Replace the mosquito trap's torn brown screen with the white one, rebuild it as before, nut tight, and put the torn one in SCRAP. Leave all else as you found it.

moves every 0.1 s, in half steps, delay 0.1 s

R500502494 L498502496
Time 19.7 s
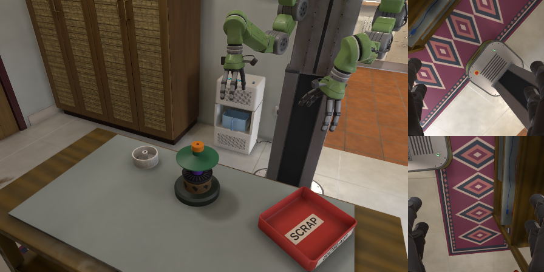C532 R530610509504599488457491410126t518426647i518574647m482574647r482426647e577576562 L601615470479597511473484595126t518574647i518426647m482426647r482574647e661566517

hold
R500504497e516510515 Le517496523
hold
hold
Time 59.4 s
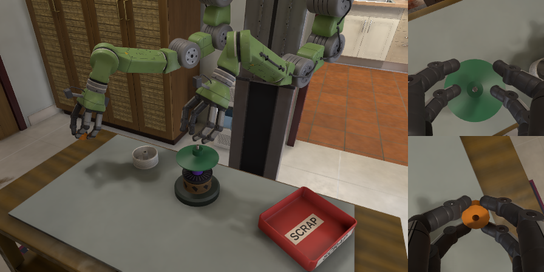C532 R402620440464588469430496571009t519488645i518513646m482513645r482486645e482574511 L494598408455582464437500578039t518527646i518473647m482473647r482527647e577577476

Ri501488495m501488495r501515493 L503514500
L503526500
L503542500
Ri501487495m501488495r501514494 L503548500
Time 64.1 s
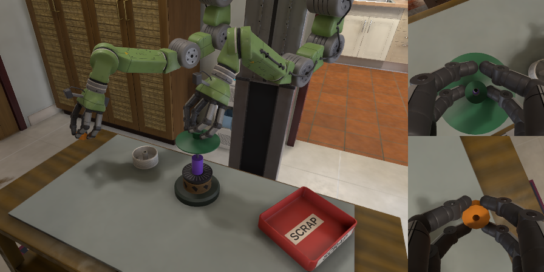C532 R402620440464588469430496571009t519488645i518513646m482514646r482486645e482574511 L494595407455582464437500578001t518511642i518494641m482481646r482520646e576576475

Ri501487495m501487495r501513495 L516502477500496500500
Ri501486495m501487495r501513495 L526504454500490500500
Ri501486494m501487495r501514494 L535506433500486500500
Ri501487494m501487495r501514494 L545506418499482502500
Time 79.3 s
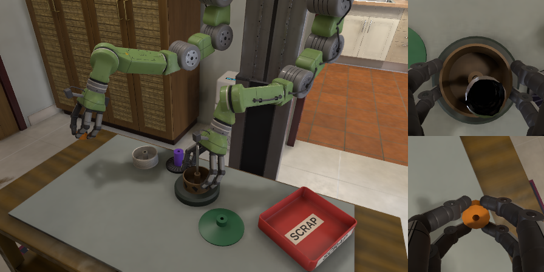C532 R402620440464588469430496571009t519488645i518513646m482514646r482486645e481577510 L497637409462587469437500578081t519550647i518453646m482452647r482546646e580588478

L503502502
L502490504
L502474504
L502448501e495478496
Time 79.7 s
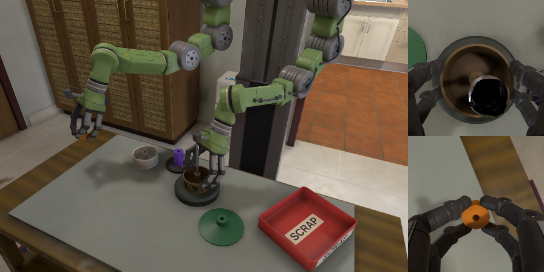C532 R402620440464588469430496571009t519488645i518513646m482514645r482486645e481577510 L497636409462587470437500578076t519547647i518456647m482455646r482546646e580588478

Re498492499 L502432501e492470494
R503500502500500500500 L502424501r500480498
L503426502
L502424501
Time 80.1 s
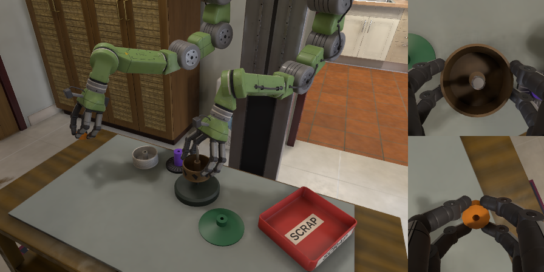C532 R402620440464588469430496571009t519488645i518513646m482514645r482486645e481576510 L497623409462587469437500578076t519547647i518456647m482455646r482546646e579583478

L502422501
L502424501
L502428501
L502442501
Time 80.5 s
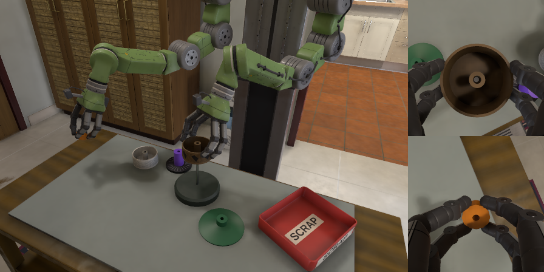C532 R402620440464588470430496571009t519488645i518513646m482514645r482486645e481576510 L497607409462587469437500578076t519547647i518456647m482455646r482546646e577578476

L503458500
L504480501
hold
hold
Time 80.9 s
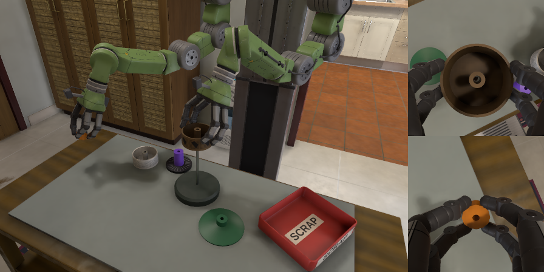C532 R402620440464588470430496571009t519488645i518513646m482514645r482486645e481576510 L497598409462587470437500578076t519547647i518456647m482455646r482546646e575574474

L502502501
L504502501
L514502496500498500500
L530502488500494500500
L553502475500488500500
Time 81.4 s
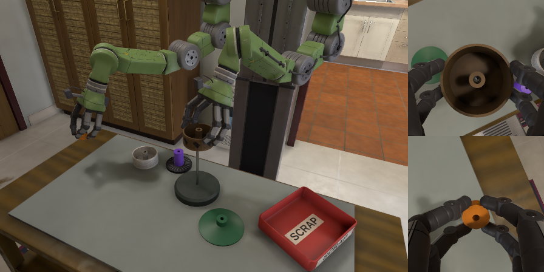C532 R402620440464588470430496571009t519488645i518513646m482514645r482486645e481576510 L498598409463587469436500577076t519547647i518456647m482455646r482546646e575574474

L574506467500484500500
L591516460500480500500
L596524456500478500500
L597530455500476500500
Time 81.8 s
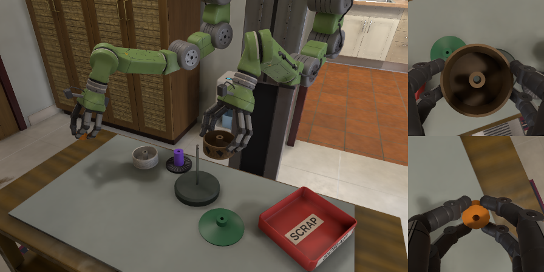C532 R402620440464588470430496571009t519488645i518513646m482514645r482486645e481576510 L514600401466587465428500569076t519547647i518456647m482455646r482546646e582576476

L596536456500474500500
L594538455501474498500
L594540455501474498500
L594538455498474499500
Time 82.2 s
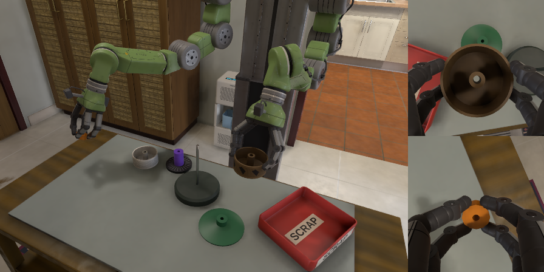C532 R402620440464588470430496571009t519488645i518513646m482514645r482486645e481576510 L534607391473588460416499555076t519547647i518456647m482455646r482546646e588580477

L595538458498474499500
L595538458500474500500
L593540456500474500500
L592542455498476499500
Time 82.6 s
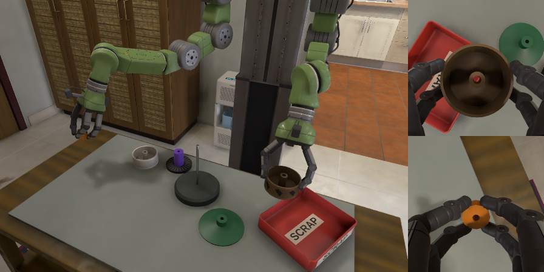C532 R402620440464588470430496571009t519488645i518513646m482514645r482486645e481576510 L553615381480588456408499538076t519547647i518456647m482455646r482546646e593583478

L586550459500478497500
L564568471501482498500
Rt500508496r500513494 L539584483500488500500
L518584494
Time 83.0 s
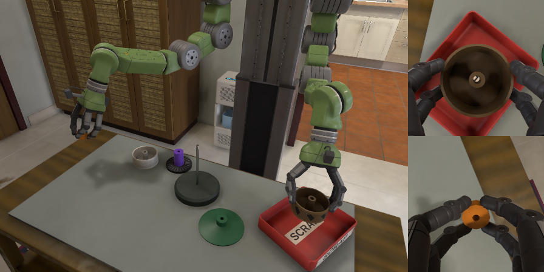C532 R402620440464588470430496571009t519488645i518513646m482514645r482486645e481576510 L569627374487588455403499525076t519547647i518456647m482455646r482546646e595586476

L504570501
L499550504
L500534503t500494500i500512499m500513499r500485499
L499516502t500498500i500504500m500504500r500495500
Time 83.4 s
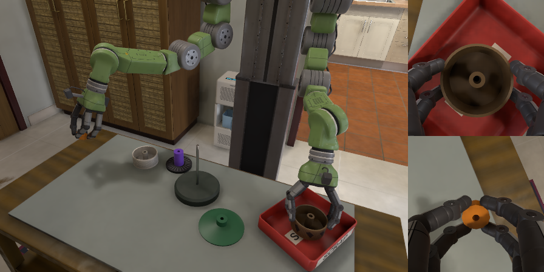C532 R402620440464588470430496571009t519488645i518513646m482514645r482486645e481576510 L570640373488588454403499523076t519547647i518456647m482455646r482546646e596589477

Lt500501500i500499500m500499500r500501500
Lt500501500i500499500m500499500r500501500
L502502501t500502500i500498500m500498500r500502500
Lt500502500i500498500m500498500r500502500
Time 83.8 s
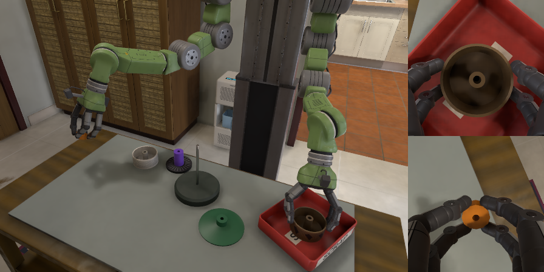C532 R402620440464588470430496571009t519488645i518513646m482514645r482486645e481576510 L570642373488588454403499524080t519549647i518454647m482453647r482549646e596590477

Lt500505500i500493500m500494500r500505500
Lt500504500r500504500
Lt500502500
L502498501
L502486501
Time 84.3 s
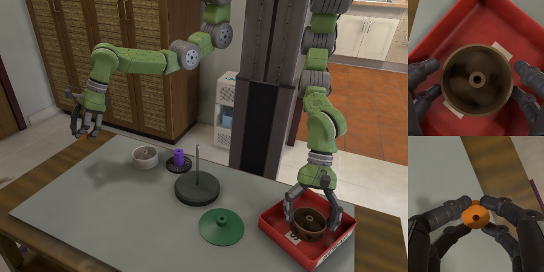C532 R402620440464588470430496571009t519488645i518513646m482514645r482486645e481576510 L570642373488588454403499524090t519554647i518448647m482448647r482553646e596590477

L502470501
L500444503
L496420505498502499500
L475410516500508500500
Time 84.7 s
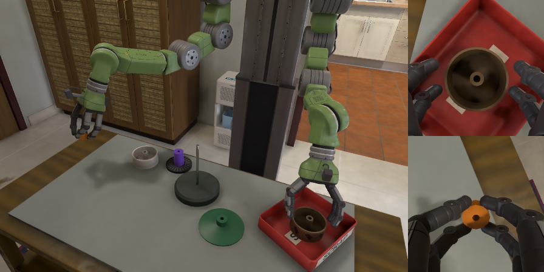C532 R402620440464588470430496571009t519488645i518513646m482514645r482486645e481576510 L570635373488588454403499524090t519553647i518447647m482447647r482553646e595588477

L454416530500514500500
L431434542500520500500
L416450551500524500500
L409458553500524500500
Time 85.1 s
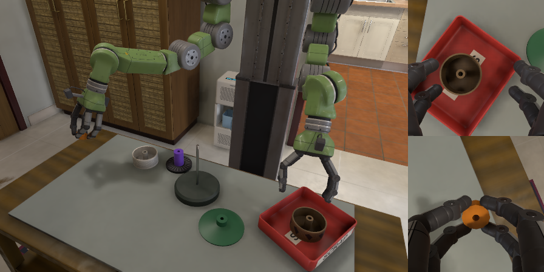C532 R402620440464588470430496571009t519488645i518513646m482514645r482486645e481576510 L561618378484588454405500532090t519553647i518447647m482447647r482553646e594585478

L409460553500524500500
L408462555502526501500
L411464554502528501500
L411464554500526500500
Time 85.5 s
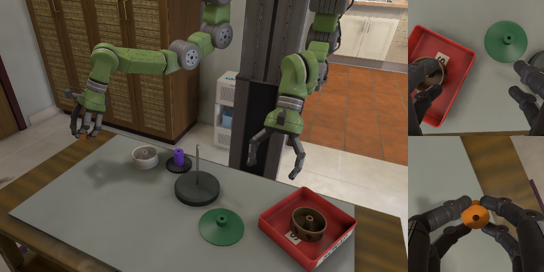C532 R402620440464588470430496571009t519488645i518513646m482514645r482486645e481576510 L542609390477588458413500549090t519553647i518447647m482447647r482553646e591582480

L408468555500526500500
L407474556502526501500
L407480556500526503500
L404486557500526503500
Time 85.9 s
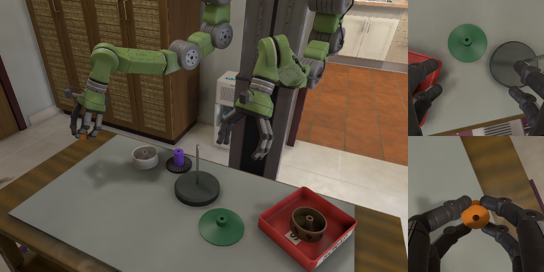C532 R402620440464588470430496571009t519488645i518513646m482514645r482486645e481576510 L522602401470588463423501564090t519553647i518447647m482447647r482553646e586579479

L403494558502526501500
L406498558502524501500
L406500558500524503500
L406508558499524502500
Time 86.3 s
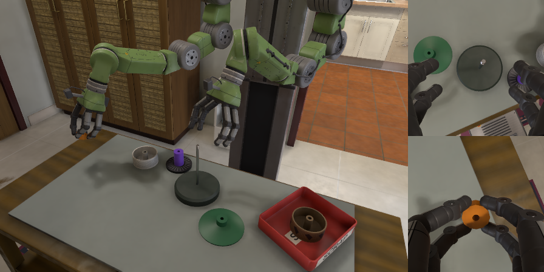C532 R402620440464588470430496571009t519488645i518513646m482514645r482486645e481576510 L501600413463588469436500577090t519553647i518447647m482447647r482553646e578578477

L405516555499524502500t500501500i500499500m500498500r500502500
L409530553502522501500t500502500i500498500
Rt499508497i500487494r500513495 L413542551502522501500m500498500r500502500
L420558549500520503500
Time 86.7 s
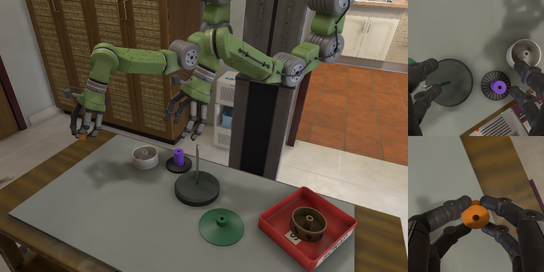C532 R402620440464588470430496571009t519488645i518513646m482514645r482486645e481576510 L480603425459588476450501586092t519554647i518446647m482446647r482554646e569576477

L426570546500516503500
L432580541500514503500
L435582537500512503500
L441582535500512503500
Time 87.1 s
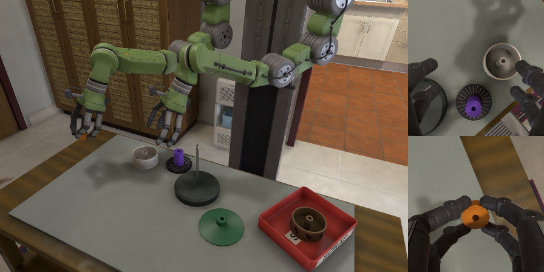C532 R402620440464588470430496571009t519487645i518512646m482513645r482486645e482576510 L464616435456588481461500592094t519555647i518445647m482445647r482555647e561578478

L447574532499510502500
L463556521499508502500
L478534515
L492518507500502503500
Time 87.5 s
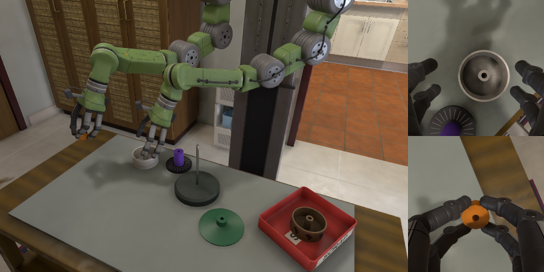C532 R402620440464588470430496571009t519487645i518512646m482513645r482486645e482576510 L452631442455588484468501595094t519555647i518445647m482445647r482555646e553578478

hold
hold
hold
L503510505
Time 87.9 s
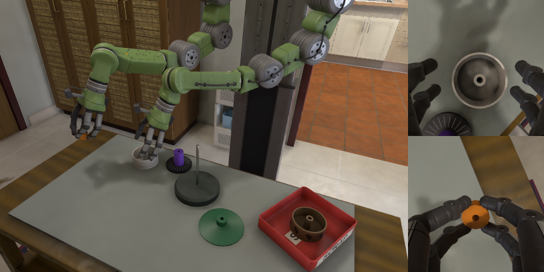C532 R402620440464588470430496571009t519487645i518512646m482513645r482486645e482576510 L451633443454588485469500595094t519555647i518445647m482445647r482555646e553579478

L503522510
L503536510
L502544504t500496500i500503500m500503500r500497500
L503540502t500490500i500508500m500508500r500491500
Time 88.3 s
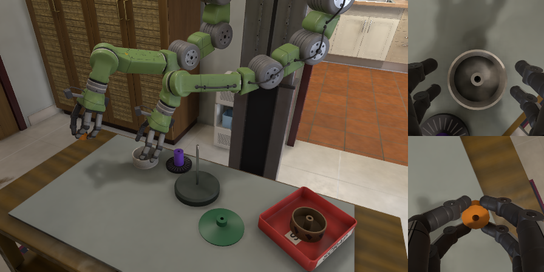C532 R402620440464588470430496571009t519487645i518512646m482513645r482486645e482576510 L451637444454588485469500595094t519555647i518445647m482445647r482555646e553580479

L503528500t500488500i500512500m500512500r500488500
L504514501i500510500m500511500r500490500
L504506501t500502500i500505500m500501500r500495500
Lt500504500i500504500m500505500r500495500
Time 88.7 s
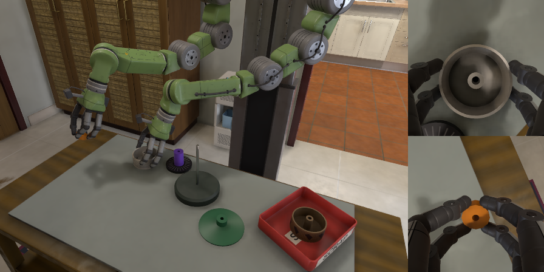C532 R402620440464588470430496571009t519487645i518512646m482513645r482486645e482576510 L451643444454587485469500595076t519546647i518454647m482452646r482546646e552581479

Lt500498500i500511500m500512500r500488500
Lt500491500i500518499m500519499r500481499
L502502501m500519499
L503492502i500517498r500480498
L504476501r500479498
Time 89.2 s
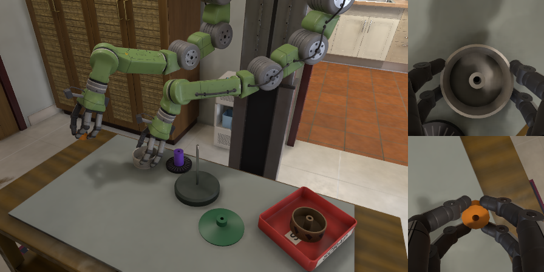C532 R402620440464588470430496571009t519487645i518512646m482513645r482486645e481576510 L451643444454588485469500595075t519547647i518456647m482455647r482547646e552581479

L508448496i500516498m500517498r500480498
L516426490500496500500
L533416478500492500500
L547416466500488500500
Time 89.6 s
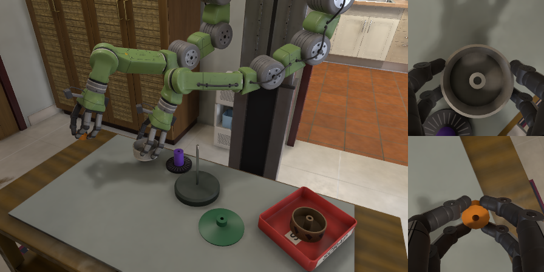C532 R402620440464588470430496571009t519487645i518512646m482513645r482486645e482576510 L453631442454588484467500594075t519547647i518457647m482455647r482547646e554580479

L559422458500484500500
L563426453500482500500
L564428451500484500500
L566428453500484500500
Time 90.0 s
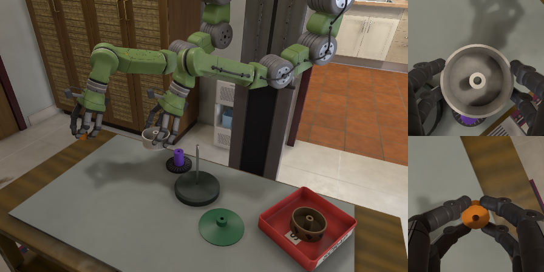C532 R402620440464588470430496571009t519487645i518512646m482513645r482486645e481576510 L465615433456587479457500590075t519547647i518457647m482455647r482547646e561579478

L567432454500482497500
L570436451500482497500
L575448444500482500500
L581466439500484500500
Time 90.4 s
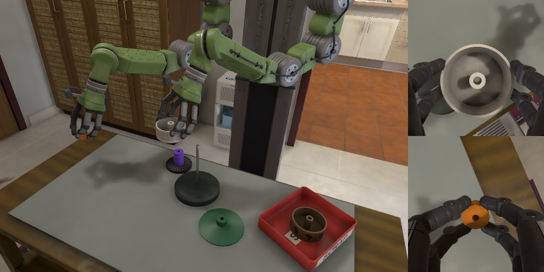C532 R402620440464588469430496571009t519487645i518512646m482513645r482486645e481576510 L478601423459587474447500585075t519547647i518457647m482455647r482547646e566576476

L580488441500486497500
L572502447500486497500
L554508461500490500500
L534504476500494500500
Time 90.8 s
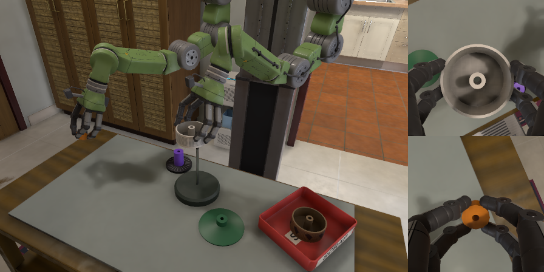C532 R402620440464588470430496571009t519487645i518512646m482513645r482486645e481576510 L494599411462587471438500579075t519547647i518457647m482455647r482547646e572576474

L517504491
L507500498498498499500
hold
hold
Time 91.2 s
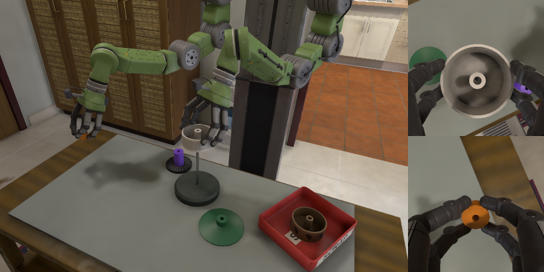C532 R402620440464588470430496571009t519487645i518512646m482513645r482486645e481576510 L496599409462588470437500578075t519547647i518457647m482455647r482547646e574577474

Ri500488495 L503506500501500498500
L503510500
L503514500501500498500
L503516500
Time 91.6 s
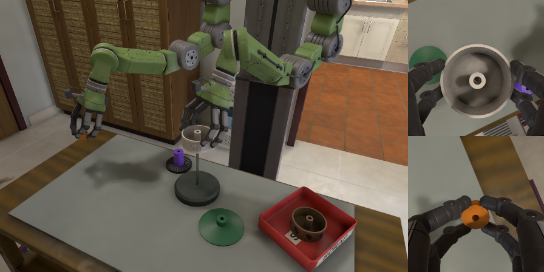C532 R402620440464588470430496571009t519487645i518512646m482513645r482486645e481576510 L496600409463588470437500578075t519547647i518457647m482455647r482547646e574577473

L504518501
L504518501
L504514501
L504508501
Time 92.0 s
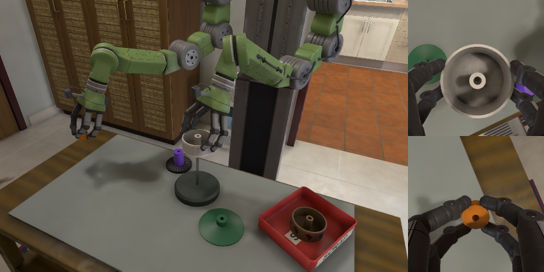C532 R402620440464588470430496571009t519487645i518512646m482513645r482486645e481576510 L497604409464588470437500578074t519547647i518457647m482455647r482547646e574578474

L502506501
L499506504
hold
L500506503
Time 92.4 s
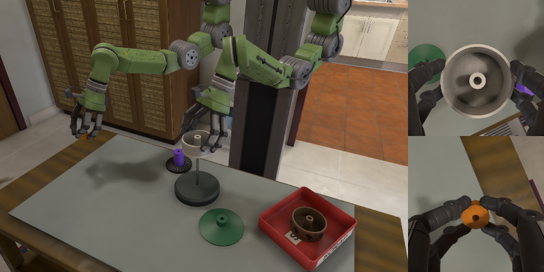C532 R402620440464588470430496571009t519487645i518512646m482513645r482486645e481576510 L496604409464588470437500578074t519547647i518457647m482455646r482547646e575578474

L503504500
L503504500
L503502500
hold
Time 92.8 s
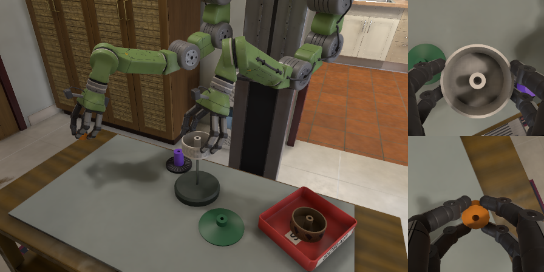C532 R402620440464588470430496571009t519487645i518512646m482513645r482486645e481576510 L496605409464588470437500578074t519547647i518457647m482455646r482547646e575579474

hold
L503514500502500501500
L503528500
L503546500
L502556501
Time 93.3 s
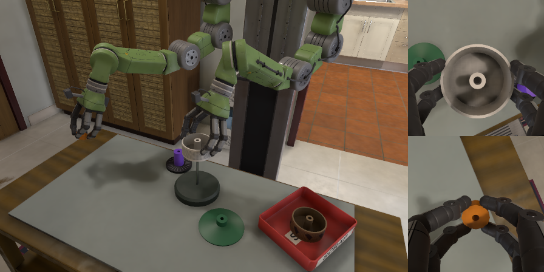C532 R402620440464588470430496571009t519487645i518512646m482513645r482486645e481576510 L496608409463588471437499578074t519547647i518457647m482455646r482547646e575580474

L502564501499500502500
L502564501
L503566500
L503564500
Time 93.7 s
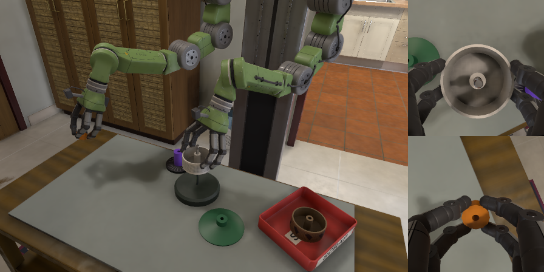C532 R402620440464588470430496571009t519487645i518512646m482513645r482486645e481576510 L496620409463588471437499578074t519547647i518457647m482455646r482547646e577584476

L502562501
L502556501
L502544501
L502530501t500494499i500511499m500512499r500485499
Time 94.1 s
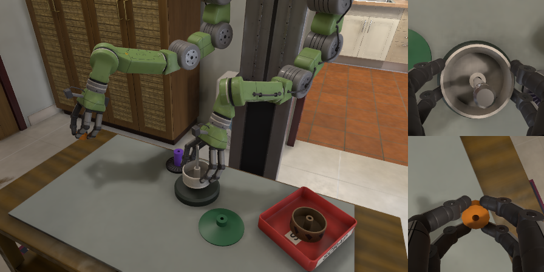C532 R402620440464588470430496571009t519487645i518512646m482513645r482486645e481576510 L496633409463588471437499578074t519547647i518457647m482455646r482547646e578587477

L502516501t500498500i500504500m500504500r500495500
L502506501500502500500t500501500i500499500m500499500r500501500
Lt500501500i500499500m500499500r500501500
Lt500502500i500499500m500499500r500502500
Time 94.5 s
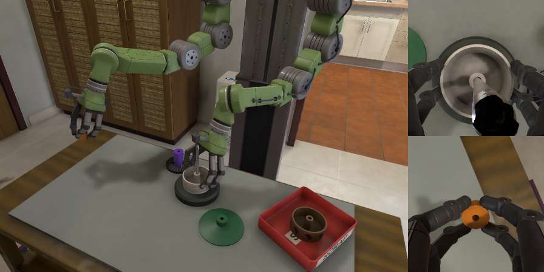C532 R402620440464588470430496571009t519487645i518512646m482513645r482486645e481576510 L496637409463588471437499578077t519548647i518456647m482454646r482548646e579588477

Lt500503500i500498500m500498500r500502500
Lt500506500i500493500m500493500r500506500
Li500490500m500491500r500506500
Li500492500m500494500
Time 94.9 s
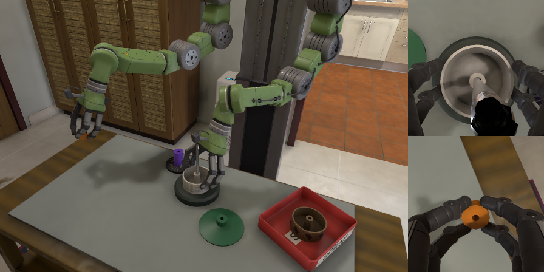C532 R402620440464588470430496571009t519487645i518512646m482513645r482486645e481576510 L496637409463588471438499578083t519552647i518453647m482451646r482551646e579588477

Lr500502500
hold
L504500501
L504488501
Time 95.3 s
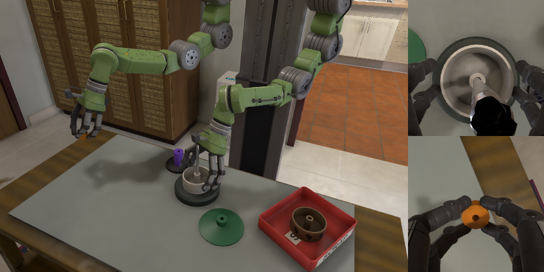C532 R402620440464588470430496571009t519487645i518512646m482513645r482486645e481576510 L496637409463588471438499578094t519555647i518445647m482445647r482555646e579588477

L503474500
L502448501
L502426501
L502406501
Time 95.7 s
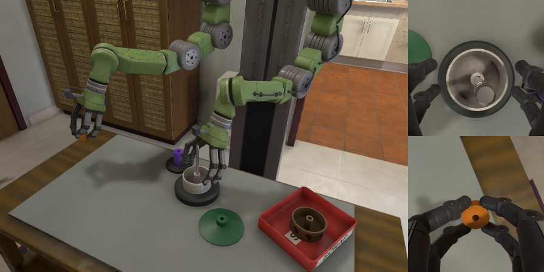C532 R402620440464588470430496571009t519487645i518512646m482513645r482486645e481576510 L496629409463588471438499578094t519555647i518445647m482445647r482555646e578587477

L502398501
L499398504
L494406511500502500500t500496500i500502500m500503500r500497500
L482430529498508503500t500490500i500508500m500509500r500491500
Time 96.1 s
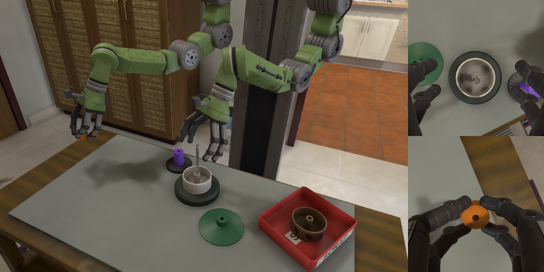C532 R402620440464588470430496571009t519487645i518512646m482513645r482486645e481576510 L496608410462588471438499578094t519555647i518445647m482445647r482555646e576581475

L469460552496514505500t500487500i500512500m500512500r500487500
L457488573495518506500t500491500i500512500m500512500r500487500
L449504584495520509500i500512500m500512500r500488500
L447524586495522509500t500498500i500512500m500512500r500488500
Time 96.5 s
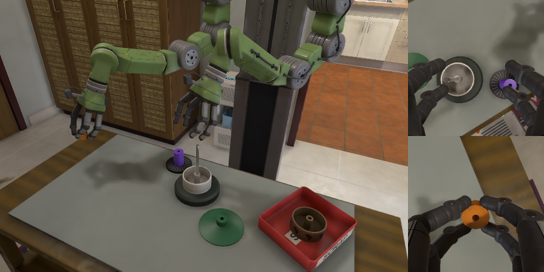C532 R402620440464588470430496571009t519487645i518512646m482513645r482486645e481576510 L488600421457586472446500584069t519542647i518457647m482458647r482542646e574579477

L451540578497522508500t500496500i500510500m500505500r500495500
L460566563497518508500t500492500i500505500m500505500r500495500
L474584546498512506500t500499500
L489592524499506504500t500495499i500508499m500510499r500490499
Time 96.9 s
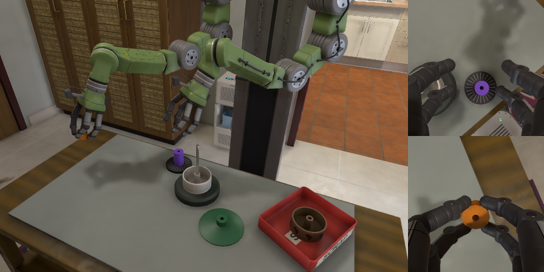C532 R402620440464588470430496571009t519487645i518512646m482513645r482486645e481576510 L478610436449583476458500591054t519537647i518467647m482466647r482534646e575584483

L497588510t500496500i500502500m500502500r500498500
L503566502t500495499i500505499m500504499r500496499
L504542501t500491499i500509498m500509498r500491498
L503520500t500498500i500498500m500498500r500502500
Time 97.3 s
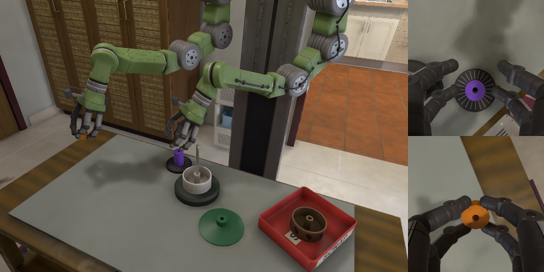C532 R402620440464588470430496571009t519487645i518512646m482513645r482486645e481576510 L477626438448582477460500592045t519532646i518472646m482472646r482528646e578589485

Lr500505501
hold
hold
L503508502
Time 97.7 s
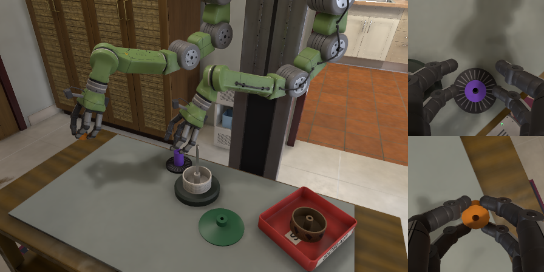C532 R402620440464588470430496571009t519487645i518512646m482513645r482486645e481576510 L477627438447582477460500592045t519531646i518470646m482470646r482531646e579590485

L503518502
L504528501
L503530500t500497500i500502500m500502500r500498500
L502528501t500492500i500508500m500508500r500492500
